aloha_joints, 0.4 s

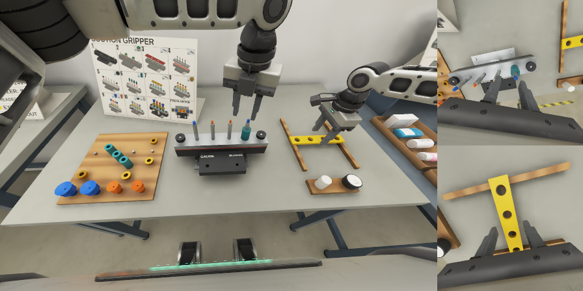R joints 100 66 -116 92 94 -73 -65, 447 -387 38, 0 0 -100, 100 0 0, 54. L joints 107 -3 -97 77 108 -87 53, 415 -89 177, 0 0 -100, -42 -91 0, 37. Torso joints 388. Base. Head -3 52. Camera 115 -4 426, 61 -3 -79, -5 -100 0
[1.863, -0.047, -1.692, 1.337, 1.883, -1.510, 0.925, 0.34, 1.741, 1.149, -2.017, 1.609, 1.633, -1.274, -1.134, 0.49, 0.388, 0.000, 0.000, 0.000, -0.053, 0.909]

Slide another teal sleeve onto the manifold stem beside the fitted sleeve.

[1.925, 0.205, -1.682, 1.548, 1.918, -1.543, 0.970, 0.34, 1.742, 1.149, -2.016, 1.610, 1.633, -1.276, -1.134, 0.49, 0.387, 0.000, 0.000, 0.000, -0.053, 0.908]
